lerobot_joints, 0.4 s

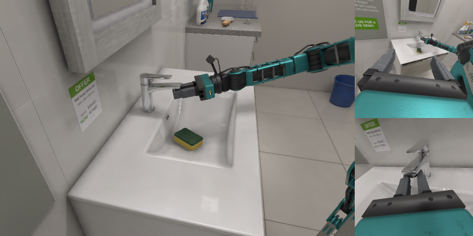R joints -47 47 40 100 -17 -8 -102, 372 -650 899, 89 -43 -18, -44 -90 -1, 22. L joints 48 26 -2 141 -88 86 12, 312 64 1191, 26 -93 -26, -96 -28 1, 94. Torso joints 168. Camera 729 -57 1275, -43 -70 -57, -85 52 0
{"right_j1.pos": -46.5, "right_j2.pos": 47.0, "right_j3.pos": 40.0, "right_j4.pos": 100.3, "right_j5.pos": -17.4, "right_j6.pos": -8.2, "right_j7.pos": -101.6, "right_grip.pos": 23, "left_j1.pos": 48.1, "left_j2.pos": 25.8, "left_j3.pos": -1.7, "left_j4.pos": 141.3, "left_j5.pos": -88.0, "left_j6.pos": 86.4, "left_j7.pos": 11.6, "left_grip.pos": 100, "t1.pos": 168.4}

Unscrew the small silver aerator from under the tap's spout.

{"right_j1.pos": -43.7, "right_j2.pos": 45.1, "right_j3.pos": 38.6, "right_j4.pos": 102.2, "right_j5.pos": -16.3, "right_j6.pos": -13.6, "right_j7.pos": -105.0, "right_grip.pos": 0, "left_j1.pos": 47.7, "left_j2.pos": 25.8, "left_j3.pos": -1.7, "left_j4.pos": 141.4, "left_j5.pos": -88.1, "left_j6.pos": 86.3, "left_j7.pos": 11.4, "left_grip.pos": 100, "t1.pos": 169.8}
